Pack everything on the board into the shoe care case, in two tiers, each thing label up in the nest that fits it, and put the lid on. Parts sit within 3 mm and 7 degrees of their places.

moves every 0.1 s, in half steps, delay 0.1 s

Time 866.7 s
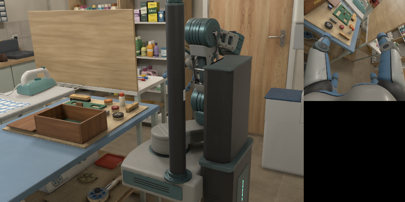C518 R529589622440552561570497571160t500407658i593500658m500593658r407500658e542535530

hold
R500494500
R500480500e500482500
R500466500e500464500
R500458500e500454500
R500462500e500458500
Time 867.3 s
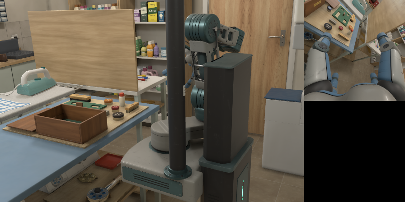C518 R529584622441552561570496571160t500407658i593500658m500593658r407500658e542532530

R500474500e500472500
hold
hold
hold
hold
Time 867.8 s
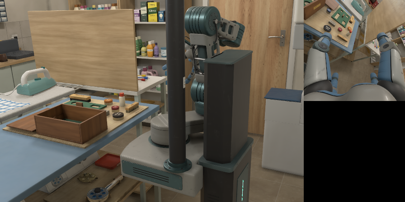C518 R529579622441552561570497571160t500407658i593500658m500593658r407500658e542526530

hold
B498500495
B494500484
B490500471
R502500498 B487501460
B483501450
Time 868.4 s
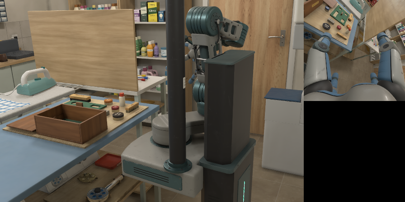C518 R536579621443552564573496568160t500407658i593500658m500593658r407500658e544526528

B479501441
B476501434
R502500498 B475502428
B474502424
B473502424
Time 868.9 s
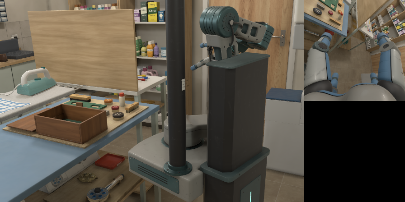C518 R567580608459552575587497550160t500407658i593500658m500593658r407500658e555526516

B473502424
B473502425
B475502429
B477502436
B480501444
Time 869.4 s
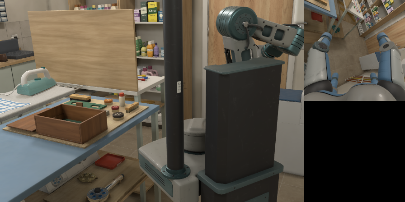C518 R602579583482552584597497523160t500407658i593500658m500593658r407500658e563526498

B483501453
B486501462
B490501472
R498500502 B495500485
R498500504 B500500493
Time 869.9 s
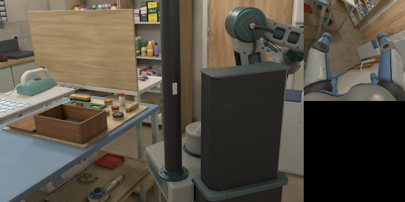C518 R618579564496552585600497506160t500407658i593500658m500593658r407500658e566526487

B506500489
B512500475
B519500458
B524499446
R502500500 B529499436
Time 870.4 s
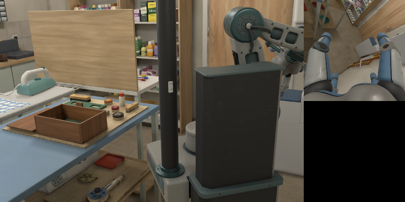C518 R622579563502552585600497499160t500407658i593500658m500593658r407500658e564526490

B533498429
B535498425
B535497423
B534497426
B532498431
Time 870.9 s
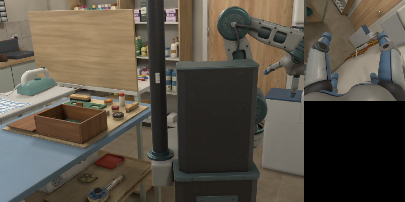C518 R635579559524552582596496474160t500407658i593500658m500593658r407500658e561526502

B529498440
B525498449
R500500500 B519499461
B512499477
R500500500 B505499490
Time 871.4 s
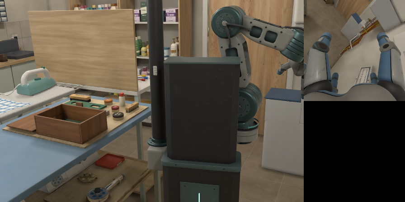C518 R645579552541552575589496454160t500407658i593500658m500593658r407500658e561526513

B502500502
B503500512
R500500502 B505500520
B507500527
R498500502 B510500534
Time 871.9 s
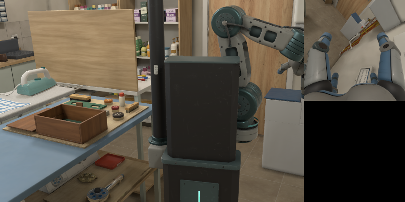C518 R645580556540552575589497455160t500407658i593500658m500593658r407500658e561526516

B512500541
R500500504 B514500548
B515500555
B517501561
B519501566
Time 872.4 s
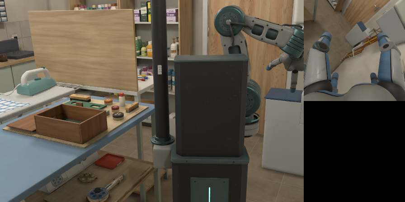C518 R641580578528552581595497469160t500407658i593500658m500593658r407500658e564526525

B521501570
B522501575
B523501579
B523502582
B524502585
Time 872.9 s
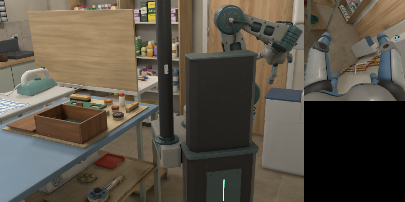C518 R626580613506552585600497495160t500407658i593500658m500593658r407500658e566526541

B524502585
R498500502 B525502584
B525502585
B524502584
B523502582
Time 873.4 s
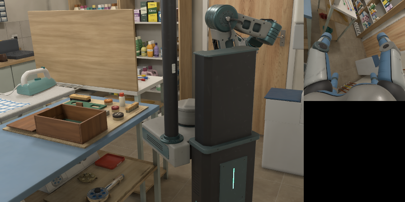C518 R598580647479552583596497527160t500407658i593500658m500593658r407500658e563526560

B523502578
B522502575
B521502570
B520502565
B518501560
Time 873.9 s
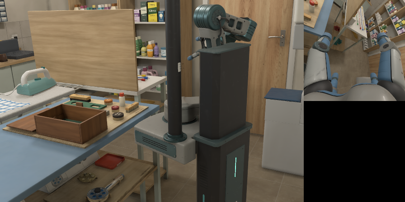C518 R563580669456552573584497554160t500407658i593500658m500593658r407500658e555526576

R502500500 B516501554
B514501548
B512501542
B510501535
B508501527
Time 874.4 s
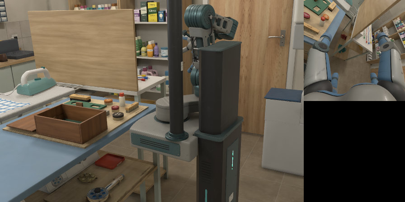C518 R537580678442552563572497569160t500407658i593500658m500593658r407500658e547526585

B506501519
B504501512
R502498498
hold
R502500500
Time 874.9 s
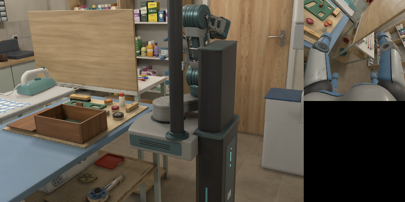C518 R527579679438552559567497574160t500407658i593500658m500593658r407500658e544526587

hold
hold
hold
Rt500504499i502500498m500502498r498500498 B500500500
Rt500516503i492500502m500490503r510500503
Rt500531507i491500503m500482506r518500506
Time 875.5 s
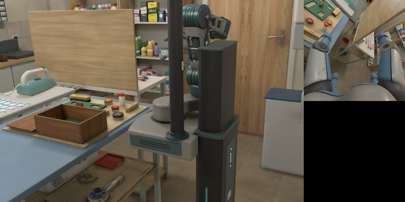C518 R528579679438552559567497574160t500408658i593500657m500593657r407500657e544526588

Rt500531504i489500503m500482505r518500505
Rt500531501i491500502m500482504r518500504
Rt500529498i493500501m500482503r518500503
Rt500526496i493500501m500482502r518500502
Rt500518495i494500500m500482501r518500501
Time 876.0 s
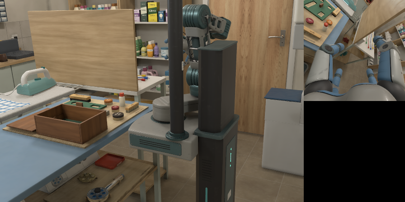C518 R528579679438552559567497574100t500451662i581500660m500571663r429500663e544526588

Ri494500500m500486500r518500500
Ri494500500m500489499r518500499
Rt500501500i494500500m500492499r518500499
Ri494500499m500493498r518500497
Ri494500499m500494498r517500496
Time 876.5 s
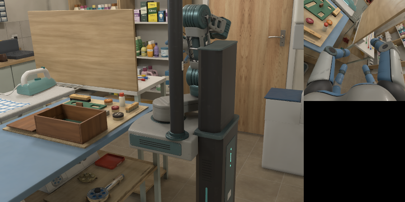C518 R528579679438552559567497574062t500469657i572500661m500550664r456500664e544526588

R492502504498498500500i494500499m500494498r517500496
R474506511496494500500i493500499m500494498r517500495
R447512520492488498500i493500499m500494498r516500494e507498516
R419520527490484496500i493500499m500494498r516500493e511498524
R389524529488478493500i494500499m500495498r516500493e510498536
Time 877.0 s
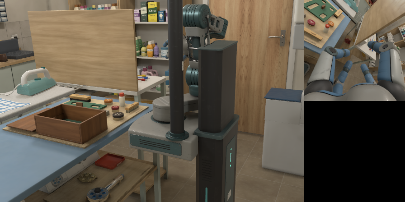C518 R522581681436554554564498577053t500470658i563500659m500541661r481500658e545526590

R357526528486474491500i495500499m500495498r515500492e506498550
R329528517486470489500m500497498r514500491e499498562
R304526498489468487500i498500499m500498498r514500490e489498570
R287524473493466486500r513500490e475498573
R278520446497466488500r513500489e461498574
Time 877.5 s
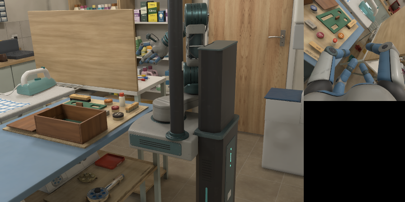C518 R483588686430565530543504590046t500470658i556500658m500535658r502500646e545525604

R279514417498466490500r512500488e449498570
R291508389500468492500r511500488e439498561
R311504368504470494500r509500489e434500547
R340500359504472496500r506500491e432500535
R372496360504476500500r504500492
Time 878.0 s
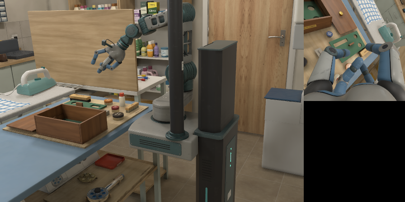C518 R428593662432573508515503599046t500470658i556500657m500535657r519500630e531524622

R405496376504482502500r502500493
R434496401504486502500r502500494
R461496434502490502500r501500494
R483496467r501500494
R496498490r501500494
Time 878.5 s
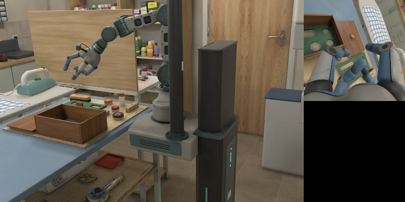C518 R405592634431573499499500600046t500470658i556500657m500535657r523500620e518524626

Rr501500494
Rr501500494
Rr500500494
R500512500r500500494
R500534500r500500494
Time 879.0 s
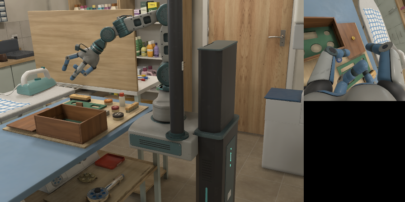C518 R404592632431572499498500600046t500470658i556500657m500535657r525500610e518524626

R500556500r500500494
R500574500r499500494
R500584500500498500500r499500494
R500586500r499500494
R500582500
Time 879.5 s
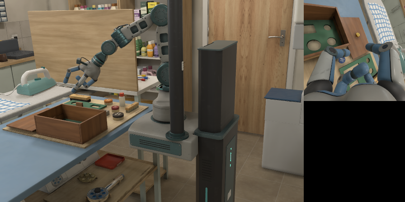C518 R404609632431573498497500600046t500470658i556500657m500535657r524500601e511525627

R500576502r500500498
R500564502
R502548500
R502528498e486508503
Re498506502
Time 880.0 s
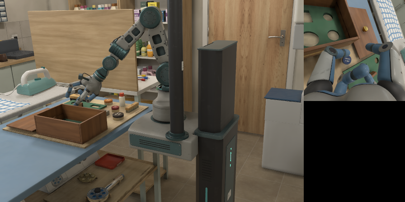C518 R404626632431573498497500600046t500470658i556500657m500535657r524500598e499527628

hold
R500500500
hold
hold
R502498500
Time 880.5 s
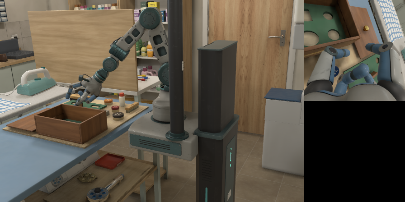C518 R404627632431573498498500600046t500470658i556500657m500535657r524500598e499528628

R512496497500506500500
R524494491500512500500
R539492484500520500500
R549492480500526498500e547494476
R549494480500526498500e545498474
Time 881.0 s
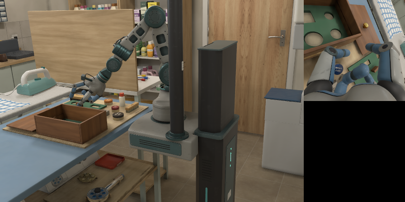C518 R410625630431573505508501600046t500470658i556500657m500535657r524500598e504526626

R543500484500522500500e533500477
R528510489502514500500
R516518495502508500500
R506512498
hold
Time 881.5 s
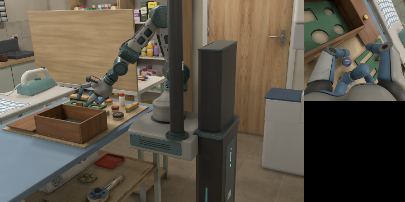C518 R419627627433573515522500597046t500470658i556500657m500535657r524500598e510526621

R500502500
hold
R500500500
R502494498500502500500
R504492498498504500500
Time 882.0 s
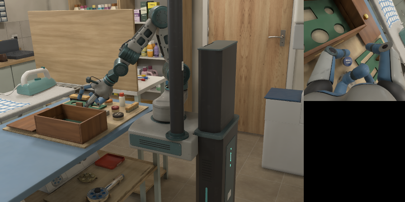C518 R419628627433573516523500597046t500470658i556500657m500535657r524500598e509527621

R506500498498504500500
R508508498500504498500
R504508498
R502504500500502500500
hold
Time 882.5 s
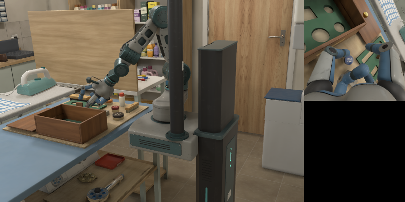C518 R420628627434573517526500597046t500470658i556500657m500535657r524500598e510526620

R500500500
R500502500
R500518500
R500536500502500500500
R500546500
R500546500
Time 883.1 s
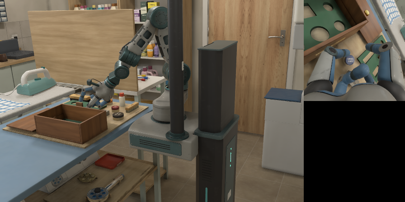C518 R420632627434573518526500597046t500470658i556500657m500535657r524500598e506528619

R502538500
R502526500
R500514500
R500504500
hold
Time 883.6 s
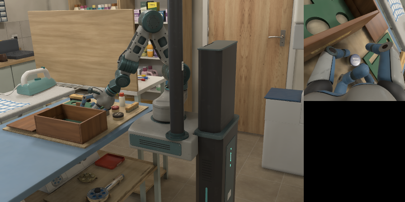C518 R420640627434573518526500597046t500470658i556500657m500535657r524500598e498531617

hold
Rt500506500i502500500m500497501
hold
hold
Rm500497501
Rm500496500
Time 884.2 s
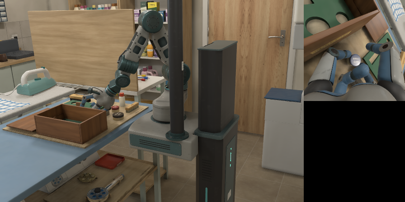C518 R420640627434573518526500597038t500475658i557500657m500532658r524500598e498531617

Rm500496500
Rm500495499
Rm500495499
Rm500494499
hold
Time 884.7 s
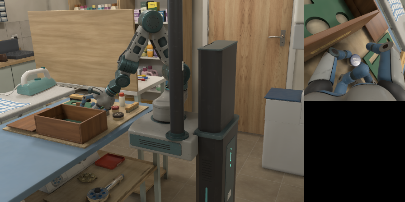C518 R420640627434573518526500597034t500475658i557500657m500528658r524500598e498531617

Rt500502499m500494498
Rt500503499m500493498
R500496500t500504498m500492497
R496480506500504500500t500505498
R489460516500510500500t500506498
R479450533500520502500
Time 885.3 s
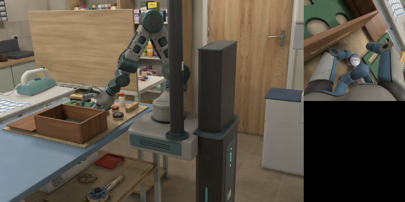C518 R420639628434573519527500596032t500475658i557500657m500526658r524500598e499530618

R470452549500530502500
R463466558500536500500
R461480562500538500500
R461488562502538500500
R459490560502538502500
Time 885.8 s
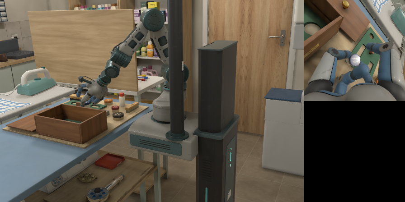C518 R412629641441573535551500586031t500476658i557500657m500526658r524500598e499530619

R459490560502538502500
R461492560502538502500
R466492555502534502500
R472494545502528502500
R479494533502520500500
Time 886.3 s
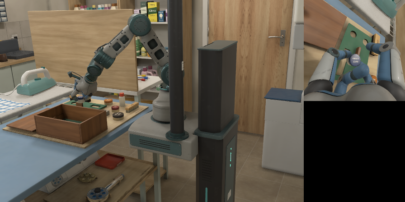C518 R403627657455572553577500564031t500476658i557500657m500526658r524500598e484534620

R485496523500514500500
R491498512
hold
R500500500502500500500
R500500500
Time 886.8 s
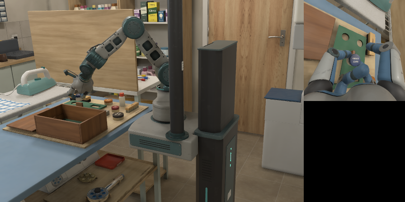C518 R399626663462572558583500555031t500476658i557500657m500526658r524500598e478537620

hold
R500498502
R494500510500506500500
R485502521500514500500
R476504535500522500500e460524504
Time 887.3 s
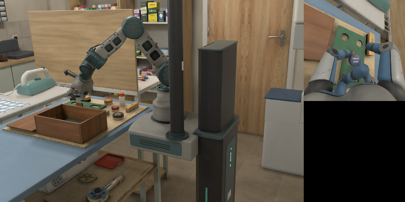C518 R399626663463572559584500554031t500476658i557500657m500526658r524500598e477537620

R472506547500526500500e448534508
R468506553500530500500
R466506557502532500500
R464510554502532502500
R466514553502532502500
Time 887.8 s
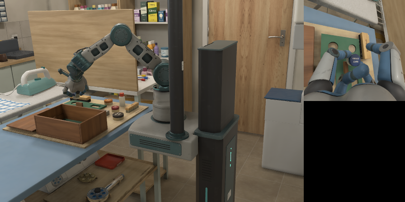C518 R392627676478572566595500531031t500476658i557500657m500526658r524500598e462545622

R472522545502528500500
R476530535502520500500
R487532521502512500500
R496526510
R498516502
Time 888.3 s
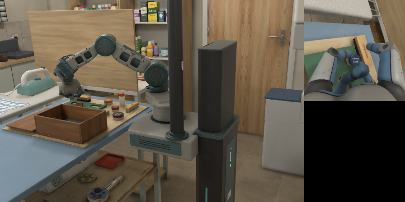C518 R386634687494571570600499510031t500476658i557500657m500526658r524500598e446556625

R500506500500500502500
hold
hold
R500506500
R500514502500500498500
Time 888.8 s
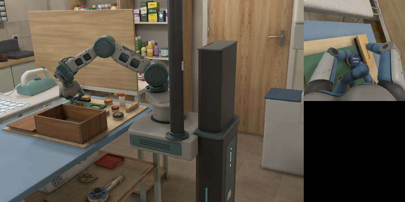C518 R385636687493571570600500509031t500476658i557500657m500526658r524500598e445557625

R502516502
R500514500
R502510500
R500506502
hold
